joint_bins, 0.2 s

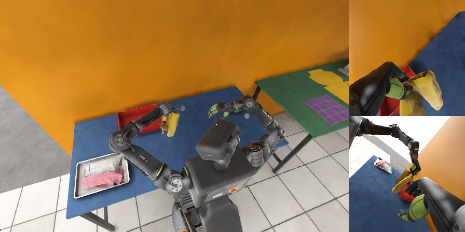R joints 48 65 -15 125 117 -69 -17, 359 -169 1085, 14 41 -90, 29 85 44, 52, tips 15 13 125, 21 81 125, 4 80 125, -13 81 122, -27 83 109. L joints 130 41 -111 111 82 -60 61, 506 111 1075, 13 -3 -99, -96 24 -13, 0, tips 16 -36 124, 22 -49 125, 6 -47 126, -12 -47 122, -28 -49 109. Torso joints 349. Base. Camera -243 296 1909, 64 -20 -74, -31 -95 -2

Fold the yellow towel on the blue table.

128 128 128 128 128 128 128 139 128 128 128 128 128 128 128 128 128 128 128 128 128 128 128 128 131 128 123 128 126 123 0 128 128 128 128 128 128 128 128 128 128 128 128 128 128 128 128 128 128 128
